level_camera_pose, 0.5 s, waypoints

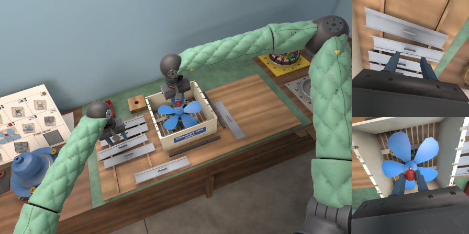R -72 716 589, 1 100 0, -91 1 -42, 28. L -349 789 459, 0 100 0, -92 0 -39, 54. Base. Camera 879, -9 81 58, 99 11 0
R482679397501600500409501458028 L413697365500600500408500461054 B500500500

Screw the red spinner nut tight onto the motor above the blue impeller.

R482684398500600501410501456018
